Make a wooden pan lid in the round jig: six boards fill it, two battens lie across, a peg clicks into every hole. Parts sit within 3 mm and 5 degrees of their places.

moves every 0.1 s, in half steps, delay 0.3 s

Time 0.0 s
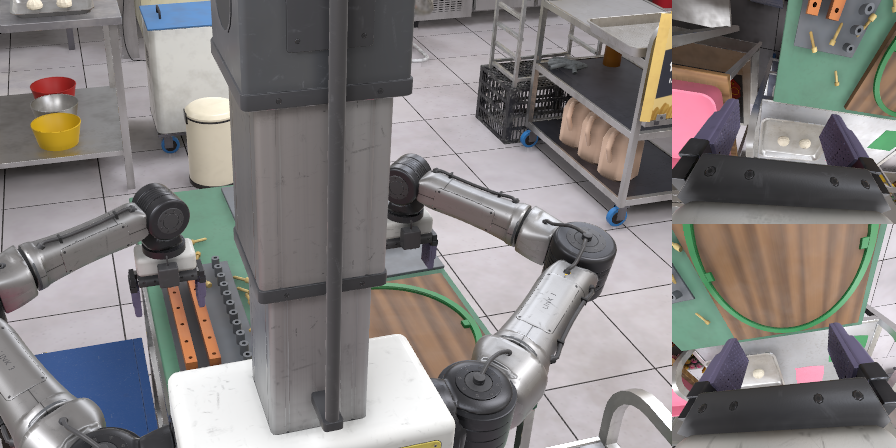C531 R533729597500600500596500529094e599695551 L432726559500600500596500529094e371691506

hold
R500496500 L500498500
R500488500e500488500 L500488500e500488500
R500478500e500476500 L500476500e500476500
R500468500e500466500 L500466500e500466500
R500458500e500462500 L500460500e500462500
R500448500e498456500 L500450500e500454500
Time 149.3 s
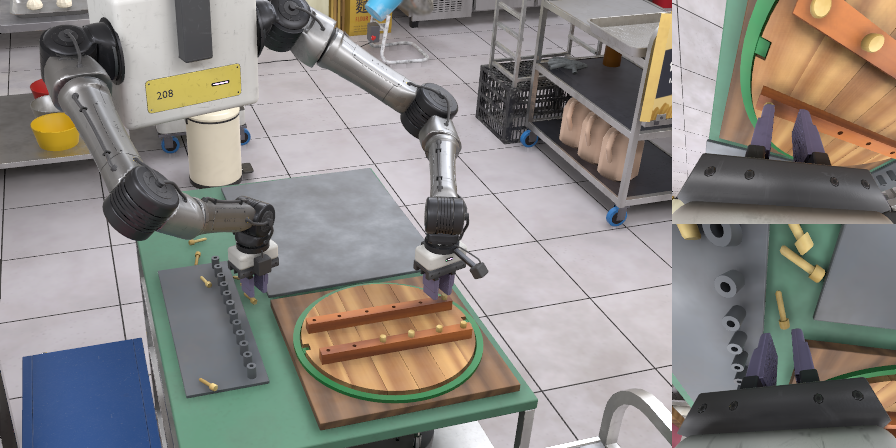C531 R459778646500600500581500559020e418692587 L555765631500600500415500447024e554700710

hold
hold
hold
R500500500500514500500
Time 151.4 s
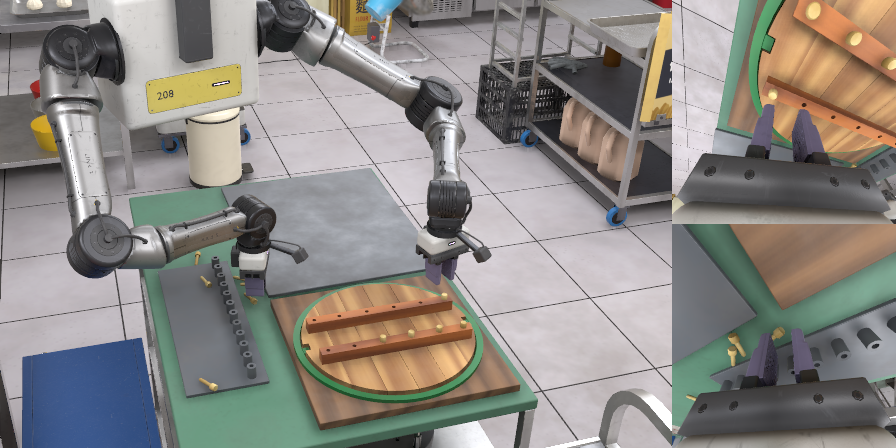C531 R460777645500600500487500401020e394722599 L556758631500600500415500447024e556697711

R502500500498554500500
R500500502500528500500
hold
R500500498
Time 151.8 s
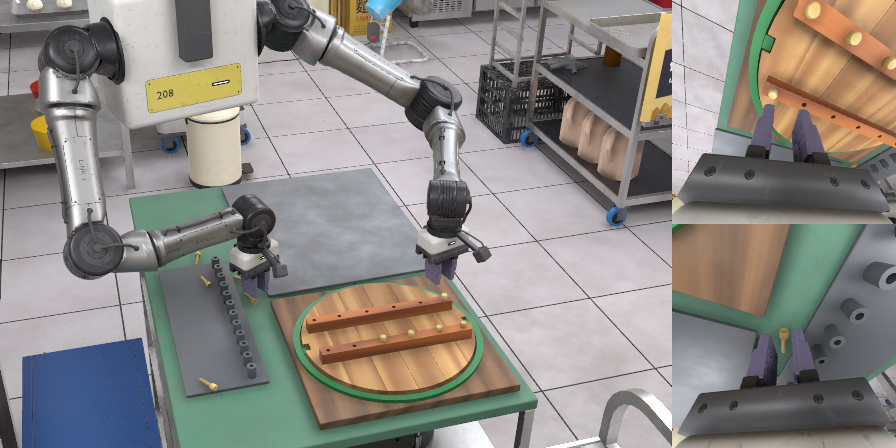C531 R460777645500600500427500432020e388730607 L556758631500600500415500447024e556697711

hold
R500500500500500500500
R500502500
R500512500
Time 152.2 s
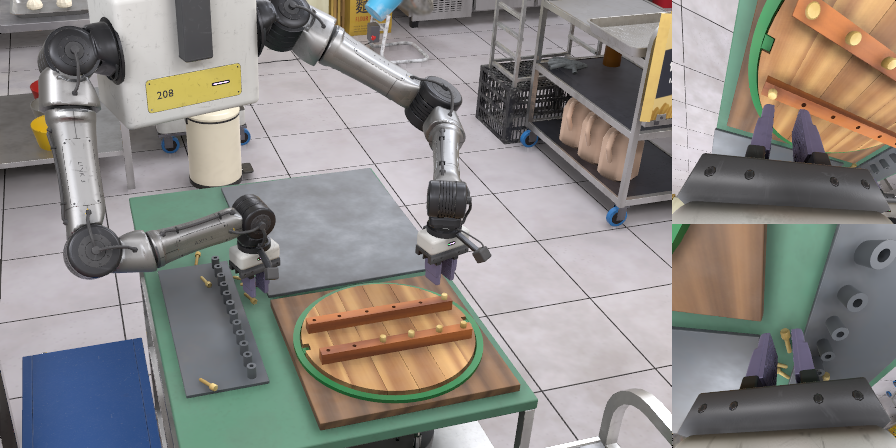C531 R460777645500600500419500442020e387731609 L556758631500600500415500447024e556697711

R500524502
R500530502
R500530500
R500526500
R500522500500500498480
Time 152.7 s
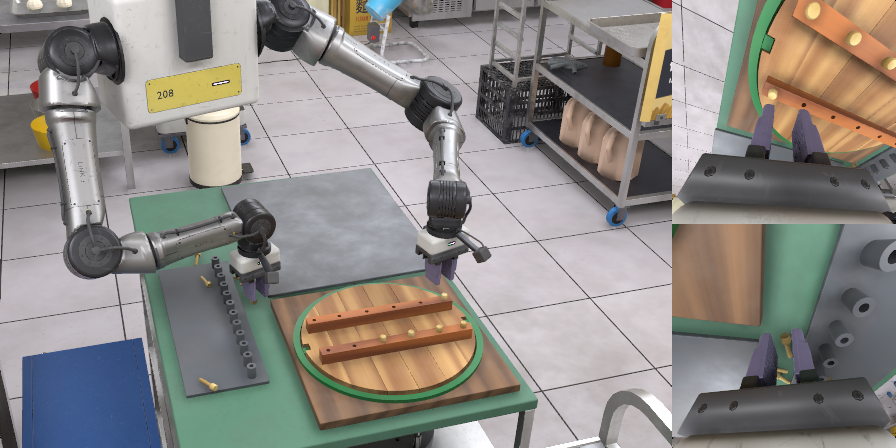C531 R460781645500600500419500442020e387732610 L556758631500600500415500447024e556697711

R500514500
R500508498
hold
hold
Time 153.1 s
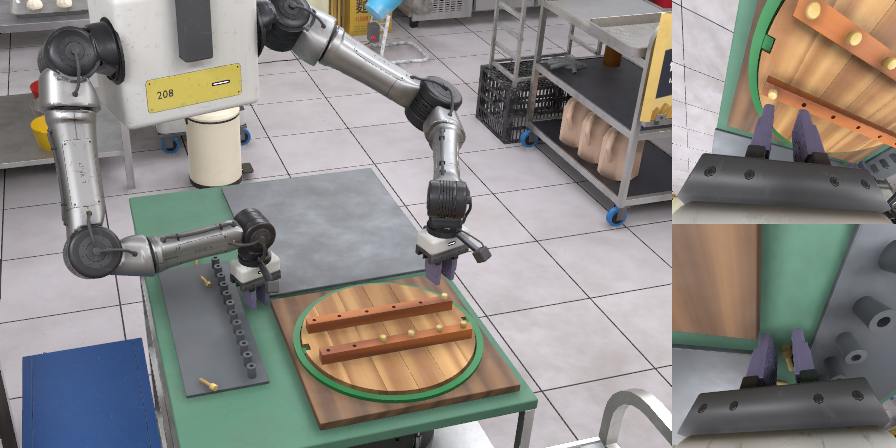C531 R460786645500600500419500442020e386733611 L556758631500600500415500447024e556697711

hold
hold
hold
R498490500
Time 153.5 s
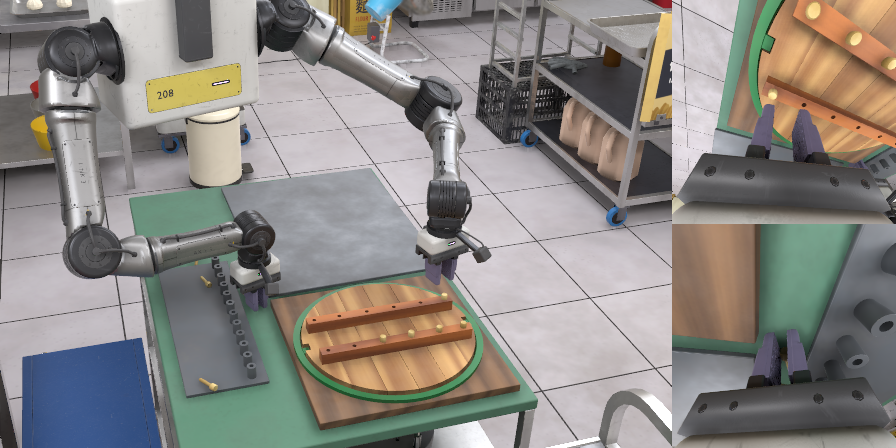C531 R460787645501600500419500442011e386733611 L556758631500600500415500447024e556697711

R498478500e504494489
R500462500
R502450500
R505454505500494502500
R508468513500482502500
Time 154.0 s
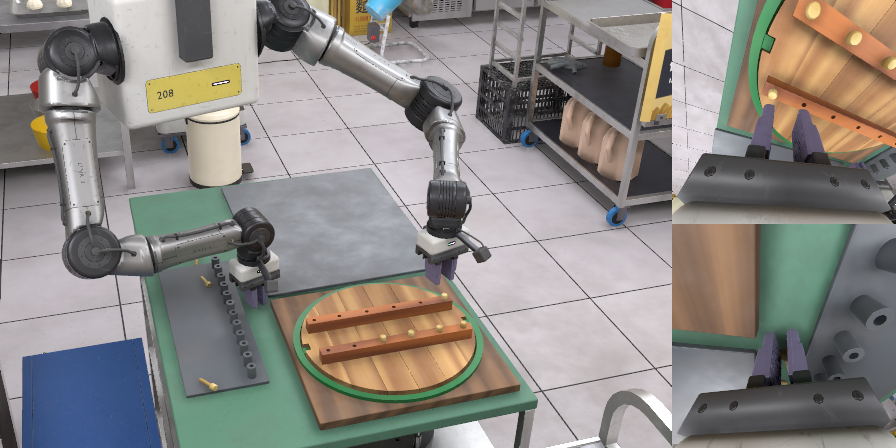C531 R460785645501600500419500442011e386732610 L556758631500600500415500447024e556697711

R522482531500456500500
R536494546500430500500
R548500565500408500500e587472501
R553500572500396500500e599464507
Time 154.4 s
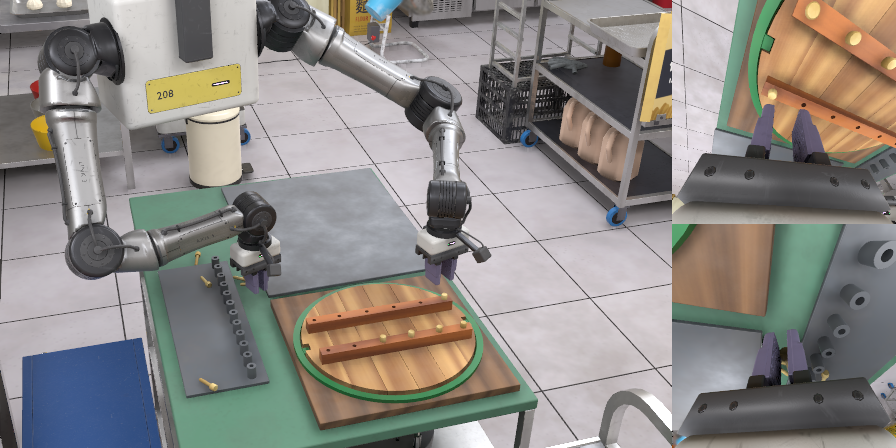C531 R461775647500600500423500437011e389731608 L556758631500600500415500447024e556697711

R555498574500390500500e602462517
R553498574502392500500e597464524
R546500565502406500500
R535504551500426500500
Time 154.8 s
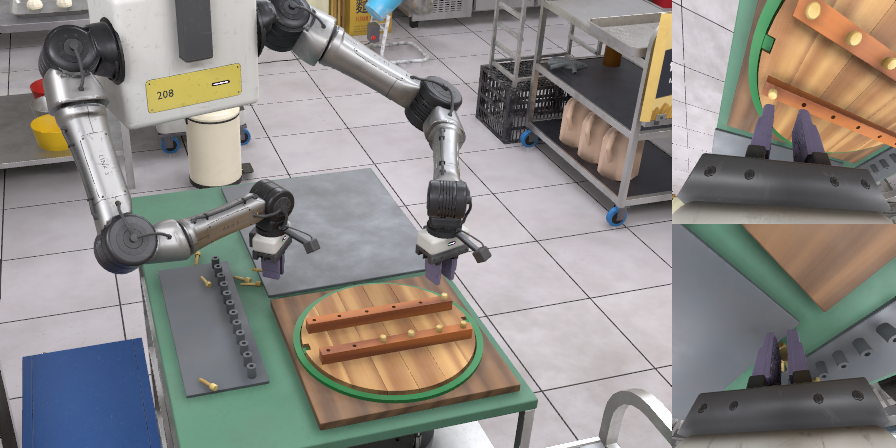C531 R471775659500600500477500403011e406725609 L556758631500600500415500447024e556697711

R521520529500454500500
R510536512500480500500
R501542504500494500500
R498536502
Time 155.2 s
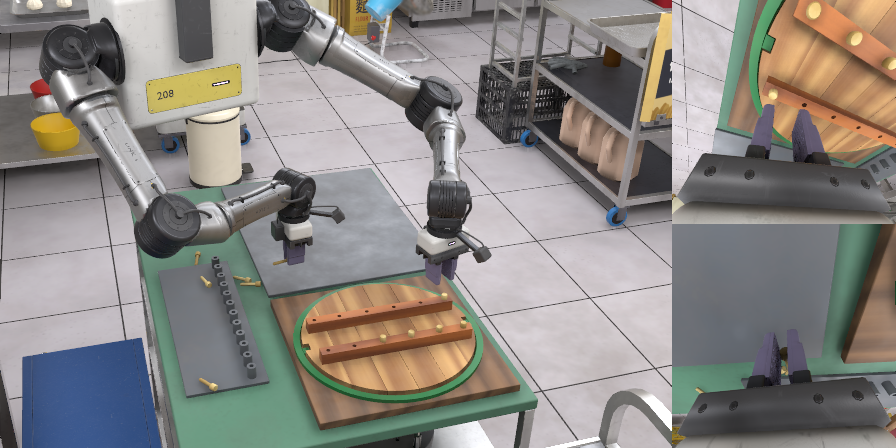C531 R480775673500600500545500410011e424718615 L556758631500600500415500447024e556697711

R500524500
R500512500500500500510
R500504500500500500509
hold
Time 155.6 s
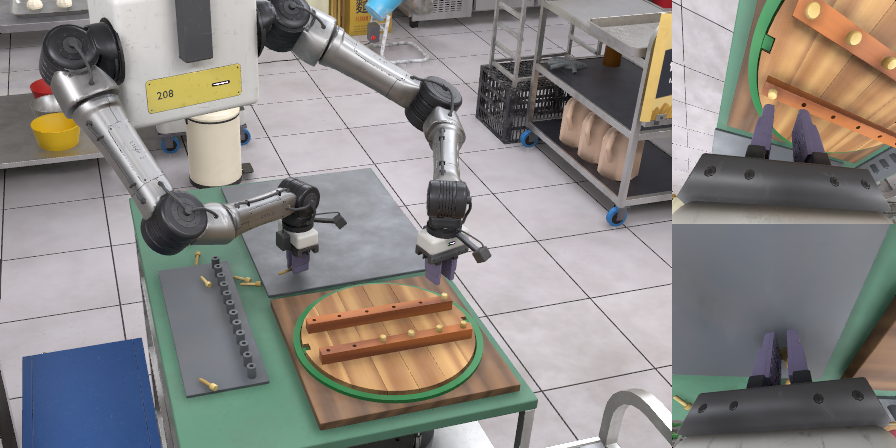C531 R482783675500600500553500415011e425720618 L556758631500600500415500447024e556697711

hold
hold
hold
hold
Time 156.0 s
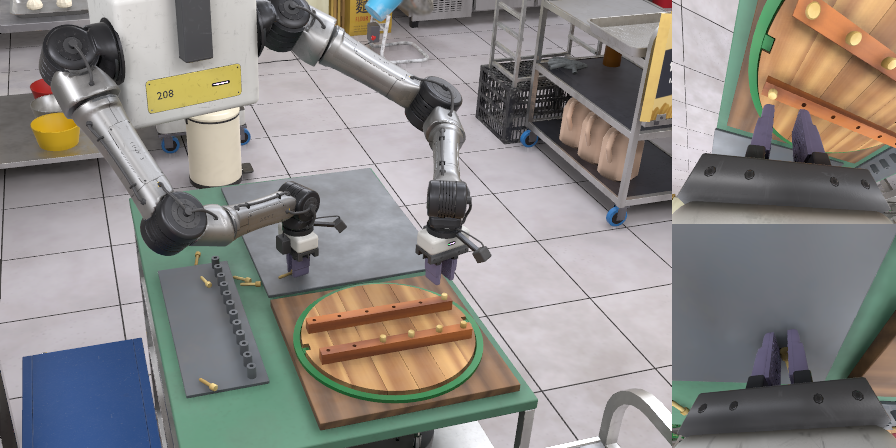C531 R482785675500600500553500415017e425721619 L556758631500600500415500447024e556697711

hold
R493500495
R486500490
R482500487
R480500487
R478500488
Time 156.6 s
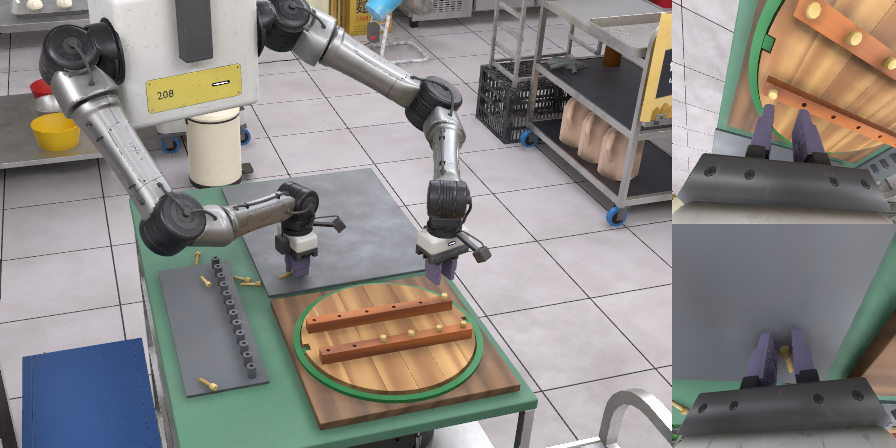C531 R481785674500600500553500415020e424721618 L556758631500600500415500447024e556697711

R477500486
R482500487
R486500490500500500480
R491502493
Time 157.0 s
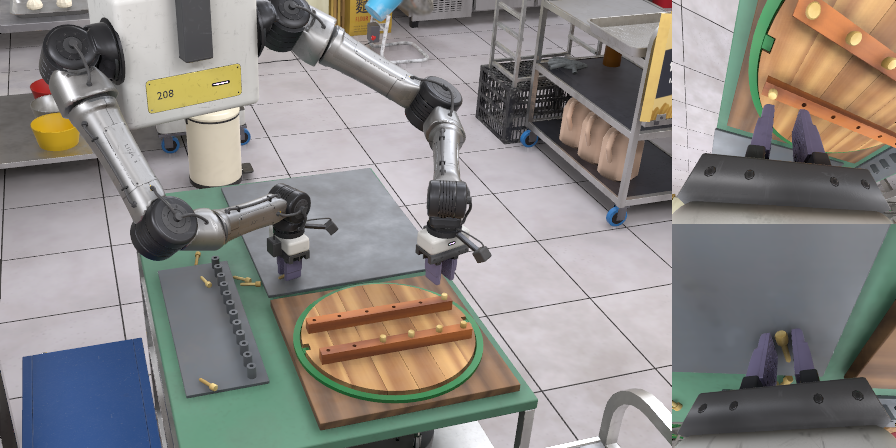C531 R476784671500600500553500415020e421721615 L556758631500600500415500447024e556697711

R496504499
hold
hold
hold
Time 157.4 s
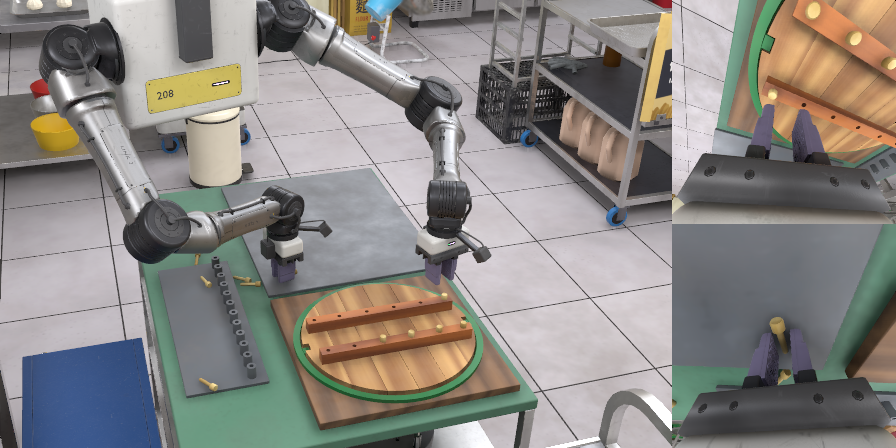C531 R473785669500600500553500415013e418721612 L556758631500600500415500447024e556697711

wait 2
R500486500e505490491 L482498503499500504500
R500468500 L459496507495500509500
R500448498 L423496515489500516500e501502530
R500440498502500498500 L394494522486500523500
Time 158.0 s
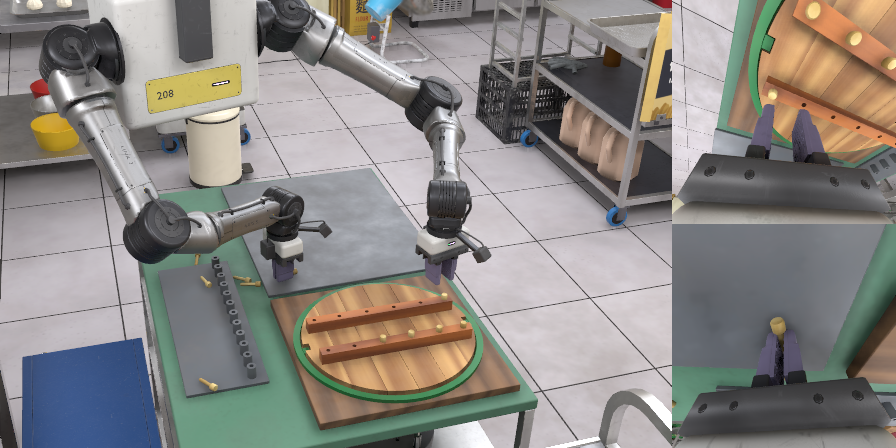C531 R473785670500600500553500415005e418721612 L556758631500600500415500447024e556697711

R498450486506500489500 L377492525484500525500
R497468468514500477500 L371492527482500527500
R492472441527500459500 L366492525483500529500
R490466419538500441500 L369492527483500529500
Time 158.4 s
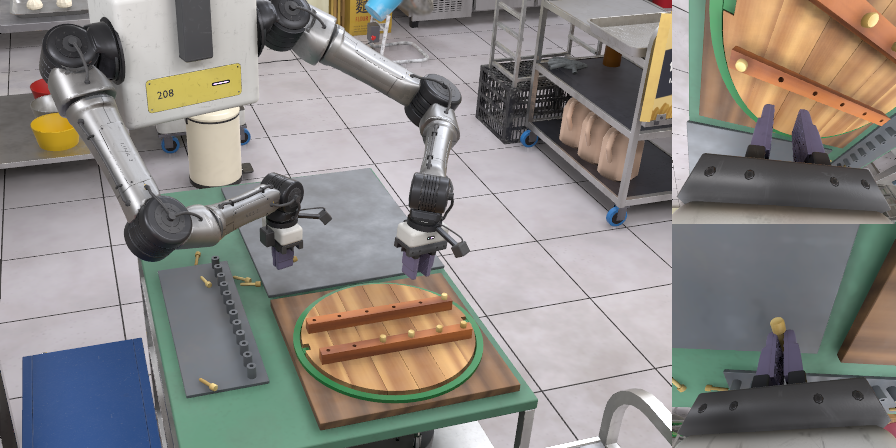C531 R474775670501600500553500415005e419717609 L541757634489599493416487448024e556698717

R486460409541500434500 L366490525483500529500
R485460415540500436500 L367490527483500529500
R489470439528500452500e391478466 L371490527483500529500
R494484465515500471500e442482482 L380490525482500527500
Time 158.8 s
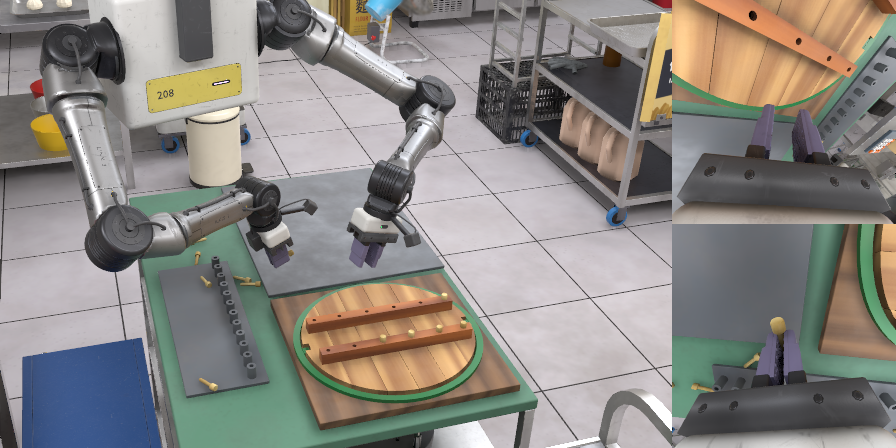C531 R472768658529594519553500415005e399715594 L513755640469593481421464451024e553702726

R502494486508500486500e477492494 L404490523487500520500
R501498496 L434494516491500516500
L467496506
L488498502
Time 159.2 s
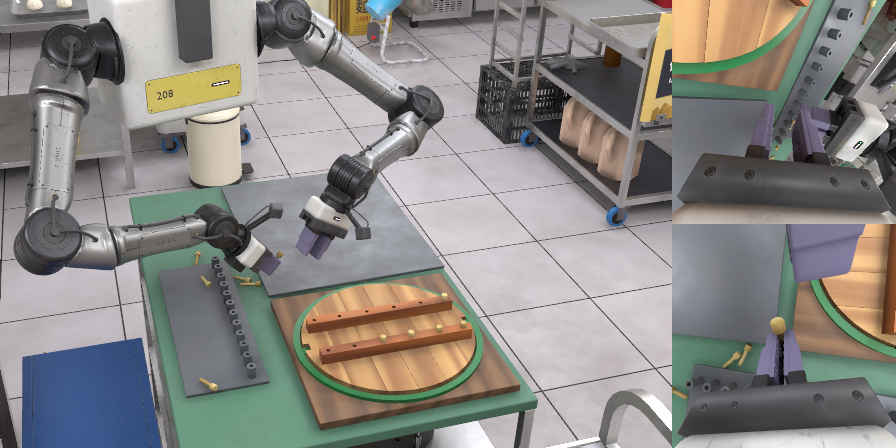C531 R470761644559572536553499415005e375711586 L485752645451582469431442457024e547710731

hold
hold
hold
L491514493
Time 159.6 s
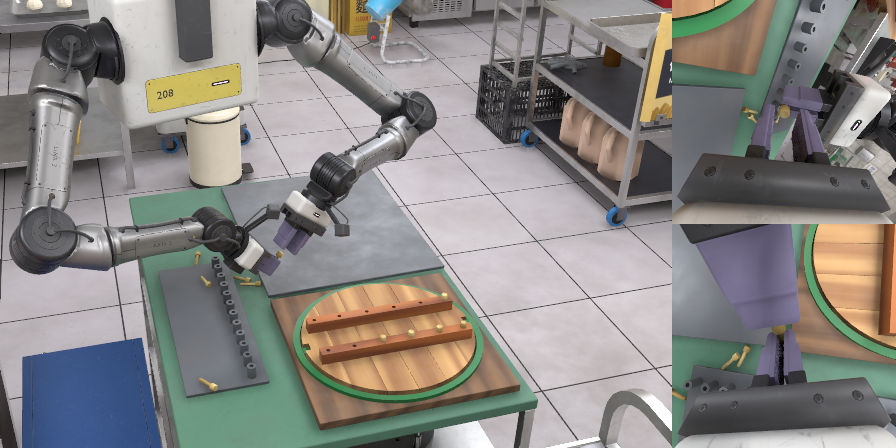C531 R470761644560571537553500415005e374711585 L476751647446577466435436459024e544714732

L482524489500500500476
L484520491
L493510495
hold
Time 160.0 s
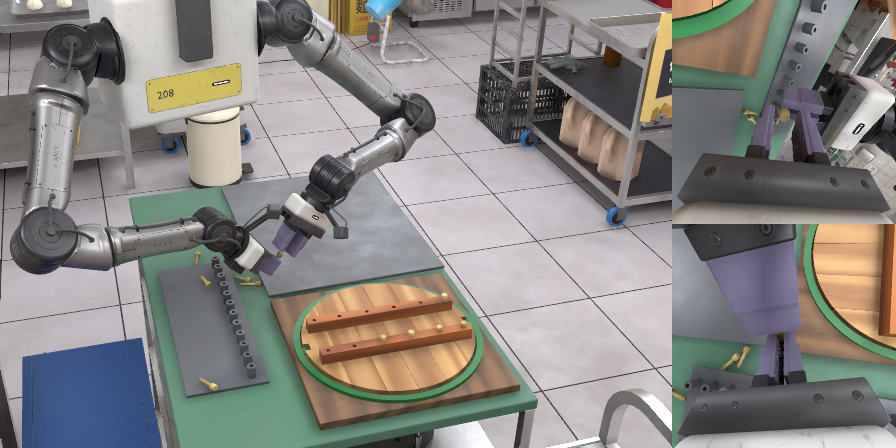C531 R470761644560571537553500415005e374711585 L474753647446577466435436459024e544715732

hold
hold
hold
hold
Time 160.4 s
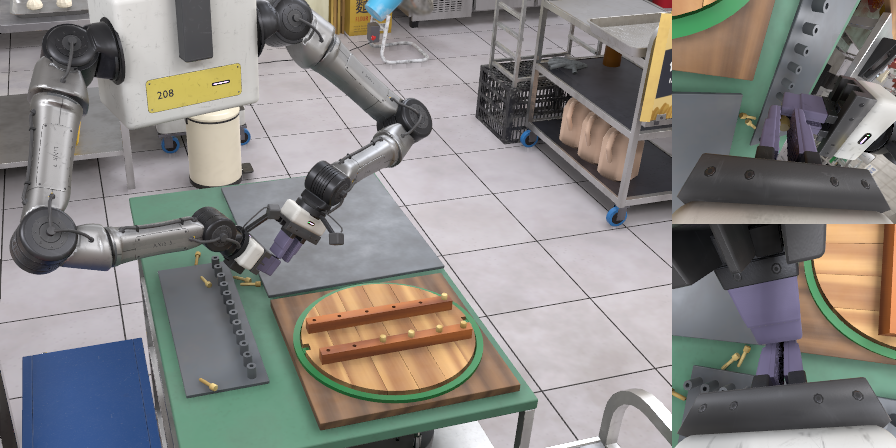C531 R470761644560571537553500415005e374711585 L473755646446577466435436459012e542717730

hold
R500500500500500500513
hold
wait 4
R493492495 L505496503
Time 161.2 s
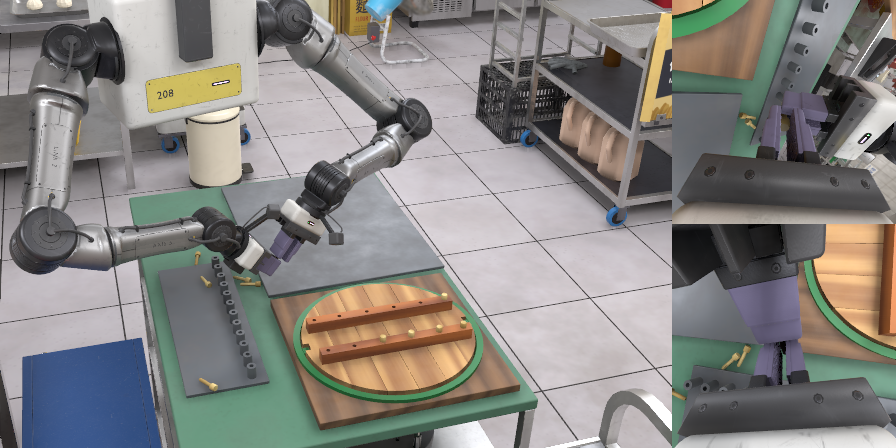C531 R470761644560571537553500415013e374711585 L473755646446577466435436459011e542717730

R480478487 L509486507
R475472484 L511484506
R482478489 L507488503
R490494502501506504500 L514494500502500498500
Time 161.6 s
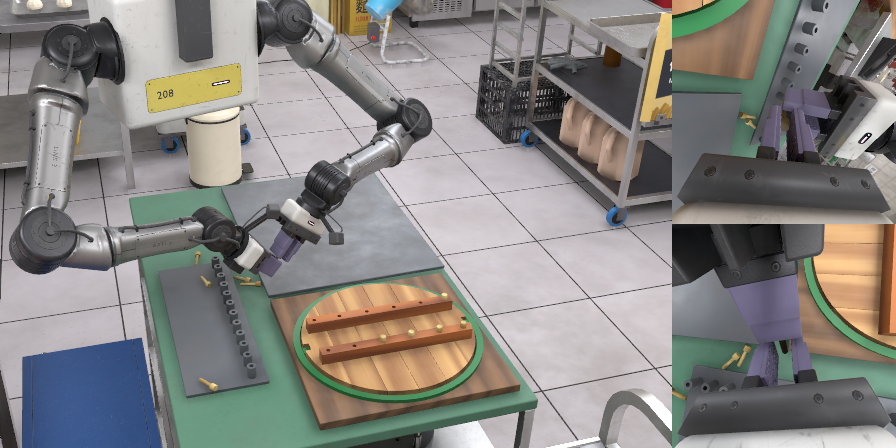C531 R469760644560571537553500415018e373710585 L473755646446577466435436459011e542717730

R496506513502514512500 L530500495503500493500
R496520535504530524500 L559504488508500486500
R493532556503552538500 L592508478515500479500e530464476
R492544568502566544500 L615508472518500473500
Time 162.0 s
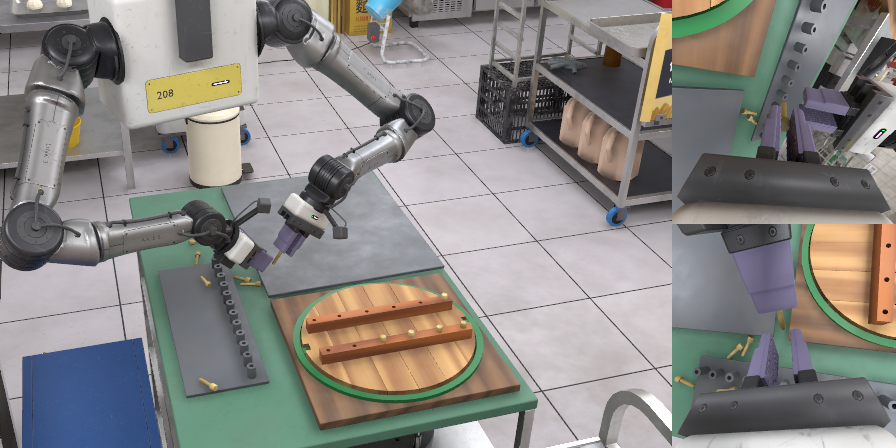C531 R465756641560571536551500414018e369708583 L475752647446577466434436459011e544715731

R492552570501572540500 L627508470519500470500
R490558559499562531500e533574594 L628508468519500470500
R493558540498542521500 L628508468519500468500
R497544517498522511500 L628506466519500468500
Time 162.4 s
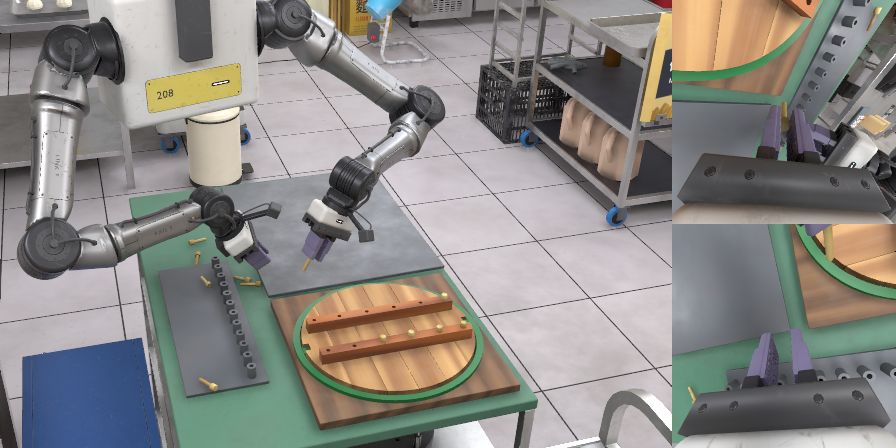C531 R464762652550584519518512402018e373723597 L493754642458587474426450454011e549708727

R497522507499508504500 L628506468519500468500
R498508502 L621510471517500471500
L609510473516500473500
R500500500 L582514480512500478500
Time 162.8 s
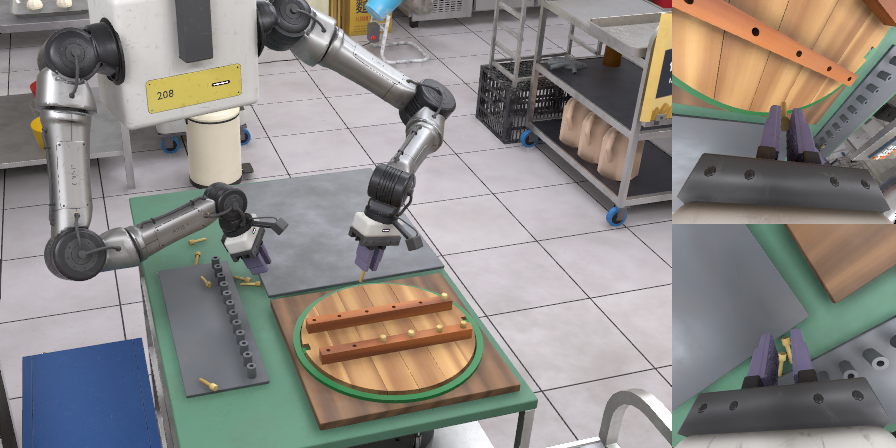C531 R463774661539592504483511402018e378735612 L522755635478597487418475449011e554702719

L545520488508500486500
L517520495
L504512499
L500506500
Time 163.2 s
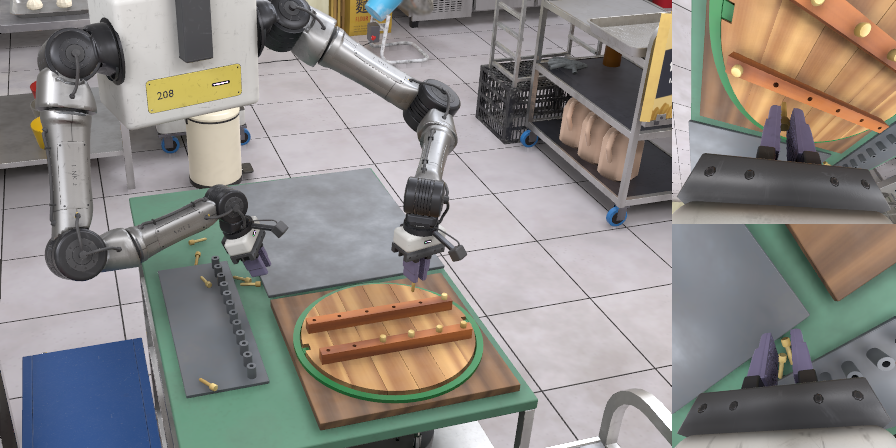C531 R463775661539592503482511402018e378735613 L545757630497600499415497447011e555699711

hold
hold
hold
R501506504500490500500
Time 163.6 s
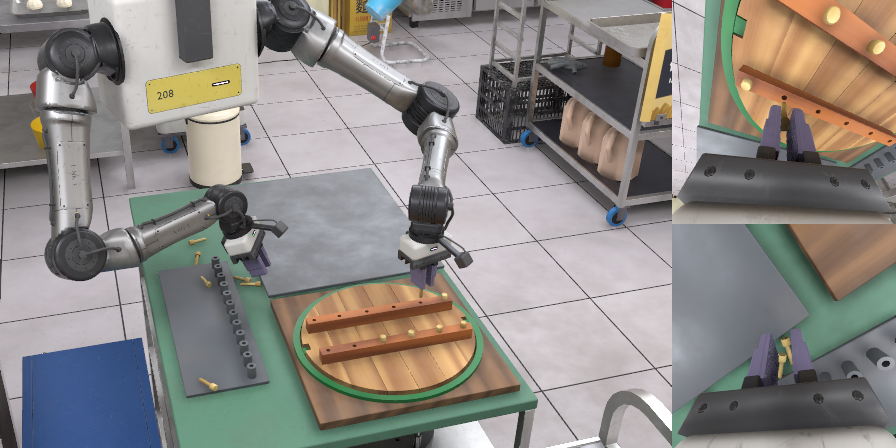C531 R462775661539592503482511402018e378735613 L547760629499600500415500447011e554699709

R501514508500480500500
R501528506500484500500
R499536506
R497536507
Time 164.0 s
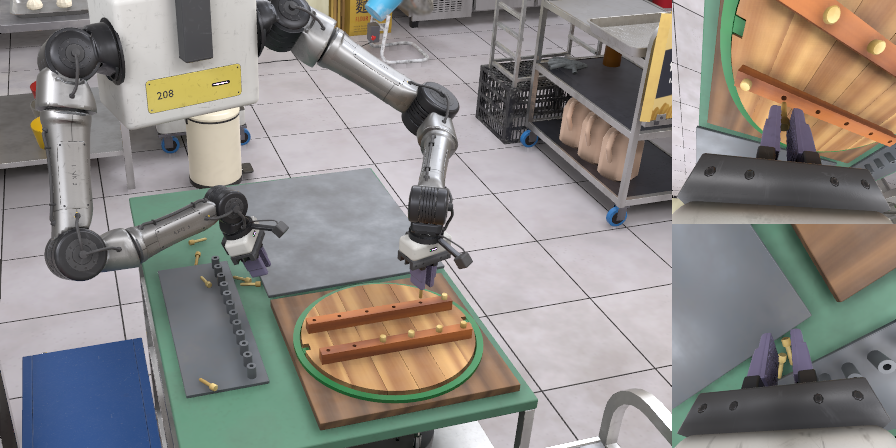C531 R462776662538592505487511401018e378735612 L547760629499600500415500447011e554700709

R499530506500500500482
R502518502
R502508500
hold
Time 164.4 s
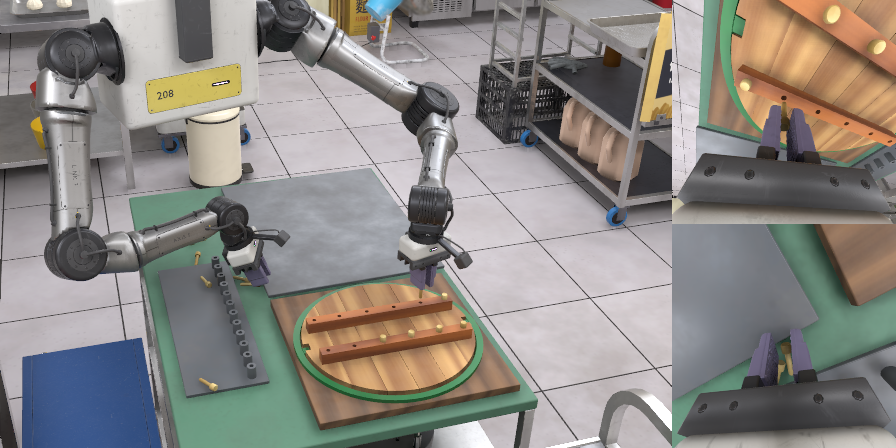C531 R462783663538592507492511401018e378735613 L547760629499600500415500447011e554700709

hold
R500500500
hold
hold
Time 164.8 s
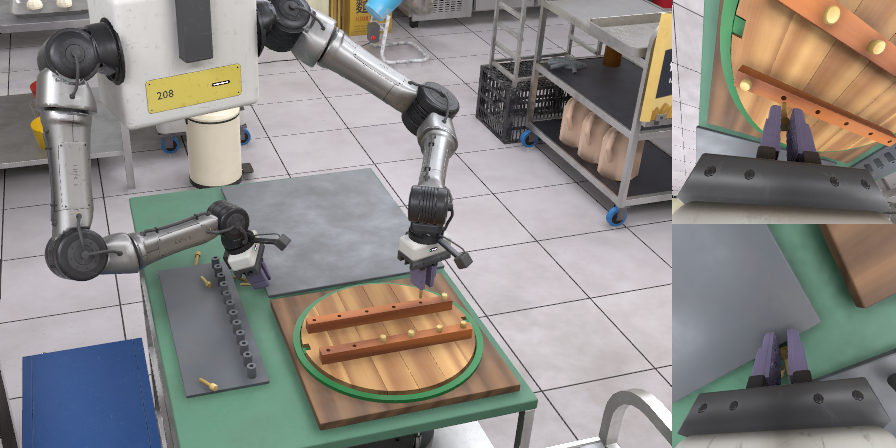C531 R463785663538592507492511401011e378736614 L547760629499600500415499447011e554700709

hold
R500490500
R500476500
R500462500e508492486
R502454502500498500500e513488483
R516462507500486500500
R534478519500470500500
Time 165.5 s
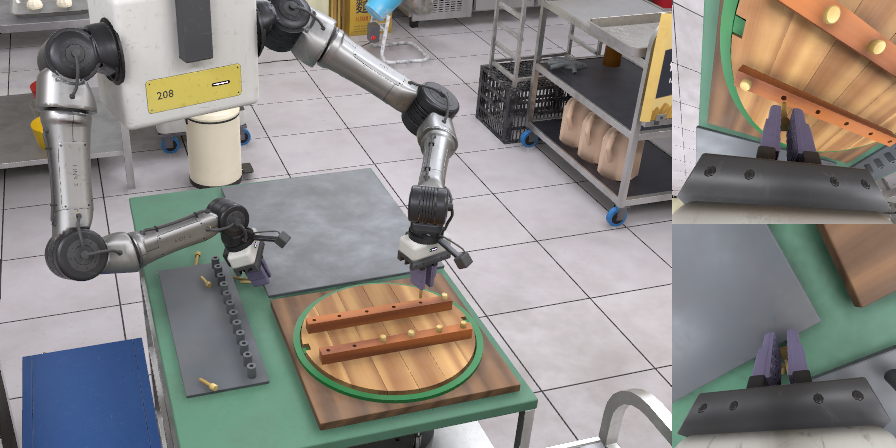C531 R463782663538592507492511401011e378735614 L547760629499600500415499447011e554700709

R561490536500444500500
R582496549500426500500
R577504546500430500500
R554512533500448500500
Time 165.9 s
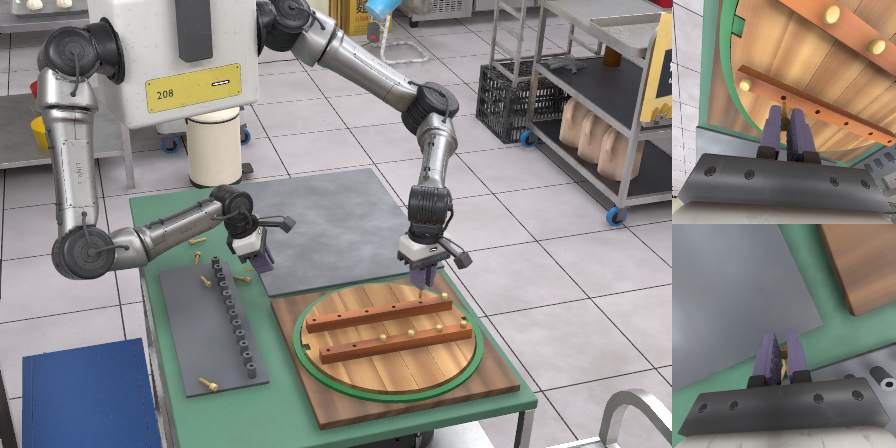C531 R466775665537592511503511401011e384733610 L547760629499600500415500447011e554699709

R527528518500472500500
R509540507
R500534500
R498520500500500500500
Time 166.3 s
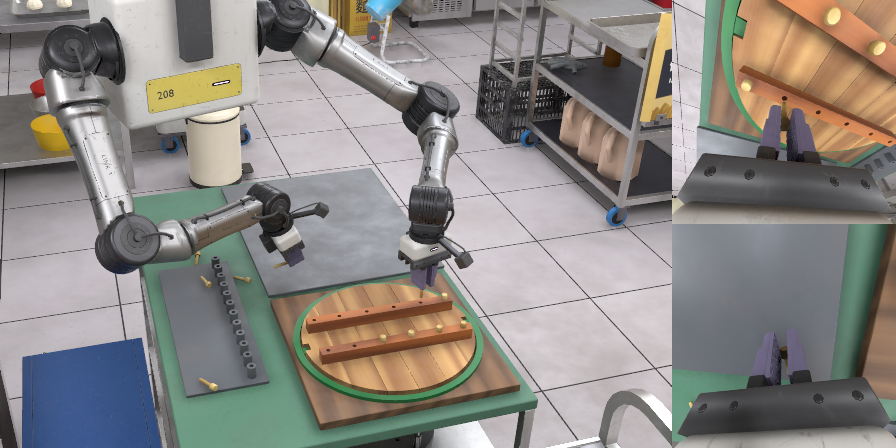C531 R481776674528592526549510413011e406726609 L547760629499600500415500447011e554699709

hold
R500502500500500500510
R500500500500500500509
hold
